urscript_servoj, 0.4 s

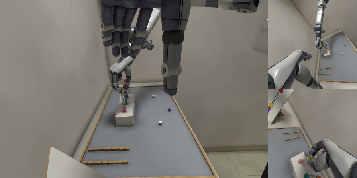R joints 108 45 -136 106 63 -24 46, 559 -186 188, -1 0 -100, 84 55 -1, 20, tips 15 29 125, 24 64 125, 6 65 125, -10 40 66, -21 39 60. L joints 42 49 -24 120 88 -75 -15, 479 150 363, 11 -23 -97, -40 88 -26, 96, tips 15 12 123, 21 -106 124, 4 -106 125, -13 -107 122, -28 -104 102. Torso joints 853. Base. Camera 493 349 408, 3 -92 -39, -100 -1 -7
servoj([1.8768, 0.7900, -2.3656, 1.8460, 1.1027, -0.4215, 0.8055]) # right
rq_move(201) # right
set_thumb([0.015, 0.029, 0.125]) # right
set_index([0.024, 0.064, 0.125]) # right
set_middle([0.006, 0.065, 0.125]) # right
set_ring([-0.010, 0.040, 0.066]) # right
set_little([-0.021, 0.039, 0.060]) # right
servoj([0.7331, 0.8598, -0.4180, 2.0883, 1.5364, -1.3070, -0.2672]) # left
rq_move(0) # left
set_thumb([0.015, 0.012, 0.123]) # left
set_index([0.021, -0.106, 0.124]) # left
set_middle([0.004, -0.106, 0.125]) # left
set_ring([-0.013, -0.107, 0.122]) # left
set_little([-0.028, -0.104, 0.102]) # left
set_torso([0.853])
set_base([0.000, 0.000, 0.0000])

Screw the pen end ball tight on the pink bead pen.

servoj([1.8513, 0.8074, -2.3324, 1.7376, 1.7982, -0.3580, -0.1353]) # right
set_middle([0.007, 0.065, 0.126]) # right
set_ring([-0.010, 0.040, 0.065]) # right
servoj([0.7418, 0.8572, -0.4195, 2.0874, 1.5371, -1.3126, -0.2618]) # left
set_torso([0.851])
set_base([0.000, 0.000, -0.0001])
